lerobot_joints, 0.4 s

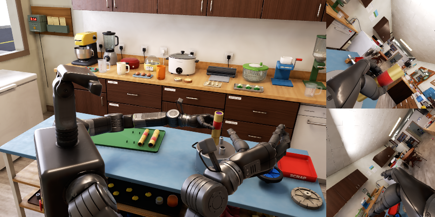R joints 31 58 35 128 -115 61 -81, 399 -368 523, 67 73 12, 70 -68 22, 96, tips 15 -12 123, 21 106 124, 4 106 125, -13 107 122, -28 104 102. L joints 71 37 -63 72 142 -19 15, 672 82 269, 9 -100 -2, -99 -9 -6, 31, tips 15 -25 124, 21 -71 125, 4 -71 125, -13 -71 122, -28 -68 109. Torso joints 286. Base. Camera -71 -755 821, 44 81 -40, 88 -47 3
{"right_j1.pos": 30.9, "right_j2.pos": 58.2, "right_j3.pos": 34.7, "right_j4.pos": 127.7, "right_j5.pos": -114.6, "right_j6.pos": 60.6, "right_j7.pos": -80.6, "right_grip.pos": 100, "right_thumb_x.pos": 14.9, "right_thumb_y.pos": -12.0, "right_thumb_z.pos": 123.1, "right_index_x.pos": 21.1, "right_index_y.pos": 105.6, "right_index_z.pos": 124.2, "right_middle_x.pos": 3.9, "right_middle_y.pos": 106.3, "right_middle_z.pos": 125.3, "right_ring_x.pos": -12.5, "right_ring_y.pos": 106.7, "right_ring_z.pos": 121.6, "right_little_x.pos": -28.2, "right_little_y.pos": 104.4, "right_little_z.pos": 102.2, "left_j1.pos": 70.9, "left_j2.pos": 36.5, "left_j3.pos": -63.1, "left_j4.pos": 72.3, "left_j5.pos": 141.9, "left_j6.pos": -18.6, "left_j7.pos": 14.9, "left_grip.pos": 33, "left_thumb_x.pos": 14.5, "left_thumb_y.pos": -24.8, "left_thumb_z.pos": 123.9, "left_index_x.pos": 20.6, "left_index_y.pos": -71.1, "left_index_z.pos": 125.2, "left_middle_x.pos": 3.9, "left_middle_y.pos": -71.4, "left_middle_z.pos": 125.2, "left_ring_x.pos": -12.6, "left_ring_y.pos": -71.1, "left_ring_z.pos": 121.9, "left_little_x.pos": -27.7, "left_little_y.pos": -68.1, "left_little_z.pos": 109.4, "t1.pos": 286.3, "forward.pos": 0.0, "left.pos": 0.0, "turn_left.pos": 0.0}

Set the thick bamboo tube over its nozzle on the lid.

{"right_j1.pos": 31.1, "right_j2.pos": 58.3, "right_j3.pos": 34.7, "right_j4.pos": 127.8, "right_j5.pos": -114.5, "right_j6.pos": 60.7, "right_j7.pos": -80.5, "right_grip.pos": 100, "right_thumb_x.pos": 14.9, "right_thumb_y.pos": -12.0, "right_thumb_z.pos": 123.1, "right_index_x.pos": 21.1, "right_index_y.pos": 105.6, "right_index_z.pos": 124.3, "right_middle_x.pos": 3.9, "right_middle_y.pos": 106.3, "right_middle_z.pos": 125.3, "right_ring_x.pos": -12.6, "right_ring_y.pos": 106.7, "right_ring_z.pos": 121.6, "right_little_x.pos": -28.2, "right_little_y.pos": 104.3, "right_little_z.pos": 102.2, "left_j1.pos": 68.8, "left_j2.pos": 27.6, "left_j3.pos": -55.9, "left_j4.pos": 62.0, "left_j5.pos": 137.0, "left_j6.pos": -20.7, "left_j7.pos": 17.1, "left_grip.pos": 18, "left_thumb_x.pos": 14.5, "left_thumb_y.pos": -60.1, "left_thumb_z.pos": 109.8, "left_index_x.pos": 20.6, "left_index_y.pos": -50.7, "left_index_z.pos": 118.9, "left_middle_x.pos": 4.0, "left_middle_y.pos": -60.2, "left_middle_z.pos": 121.1, "left_ring_x.pos": -11.9, "left_ring_y.pos": -63.8, "left_ring_z.pos": 120.0, "left_little_x.pos": -27.6, "left_little_y.pos": -66.7, "left_little_z.pos": 109.3, "t1.pos": 285.8, "forward.pos": -0.2, "left.pos": 0.0, "turn_left.pos": 0.0}
